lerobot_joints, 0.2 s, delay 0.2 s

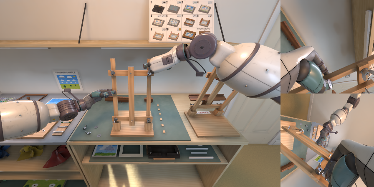R joints 104 49 -60 110 90 -48 -80, 781 -56 1265, 86 28 -42, -36 92 -14, 0, tips 29 55 100, 26 61 154, 9 55 93. L joints 110 61 -105 101 -126 -21 -42, 795 158 1120, 6 -98 20, -96 0 27, 1, tips 22 -44 153, 24 -74 154, 9 -56 78. Torso joints 461. Base. Head 0 30. Camera 217 0 1444, 87 0 -50, 0 -100 0
{"right_j1.pos": 104.2, "right_j2.pos": 48.6, "right_j3.pos": -59.5, "right_j4.pos": 110.0, "right_j5.pos": 89.8, "right_j6.pos": -47.9, "right_j7.pos": -80.1, "right_grip.pos": 0, "right_thumb_x.pos": 29.4, "right_thumb_y.pos": 54.8, "right_thumb_z.pos": 99.6, "right_index_x.pos": 25.6, "right_index_y.pos": 61.3, "right_index_z.pos": 153.8, "right_middle_x.pos": 8.6, "right_middle_y.pos": 54.5, "right_middle_z.pos": 92.9, "left_j1.pos": 110.2, "left_j2.pos": 61.2, "left_j3.pos": -105.3, "left_j4.pos": 100.5, "left_j5.pos": -126.4, "left_j6.pos": -21.3, "left_j7.pos": -41.8, "left_grip.pos": 1, "left_thumb_x.pos": 22.1, "left_thumb_y.pos": -43.5, "left_thumb_z.pos": 153.2, "left_index_x.pos": 24.4, "left_index_y.pos": -73.5, "left_index_z.pos": 154.4, "left_middle_x.pos": 8.9, "left_middle_y.pos": -55.9, "left_middle_z.pos": 78.2, "t1.pos": 461.0, "forward.pos": 0.0, "left.pos": 0.0, "turn_left.pos": 0.0, "pan.pos": 0.1, "tilt.pos": 30.1}

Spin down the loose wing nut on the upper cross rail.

{"right_j1.pos": 102.9, "right_j2.pos": 50.5, "right_j3.pos": -59.4, "right_j4.pos": 110.8, "right_j5.pos": 90.8, "right_j6.pos": -47.1, "right_j7.pos": -81.7, "right_grip.pos": 0, "right_thumb_x.pos": 29.4, "right_thumb_y.pos": 54.9, "right_thumb_z.pos": 99.2, "right_index_x.pos": 26.4, "right_index_y.pos": 57.1, "right_index_z.pos": 152.2, "right_middle_x.pos": 8.7, "right_middle_y.pos": 54.0, "right_middle_z.pos": 93.0, "left_j1.pos": 110.1, "left_j2.pos": 61.2, "left_j3.pos": -105.2, "left_j4.pos": 100.3, "left_j5.pos": -126.4, "left_j6.pos": -21.6, "left_j7.pos": -41.9, "left_grip.pos": 0, "left_thumb_x.pos": 21.5, "left_thumb_y.pos": -64.8, "left_thumb_z.pos": 146.0, "left_index_x.pos": 28.3, "left_index_y.pos": -50.4, "left_index_z.pos": 145.7, "left_middle_x.pos": 8.8, "left_middle_y.pos": -55.9, "left_middle_z.pos": 78.1, "t1.pos": 461.2, "forward.pos": 0.0, "left.pos": 0.0, "turn_left.pos": 0.0, "pan.pos": 0.0, "tilt.pos": 30.1}
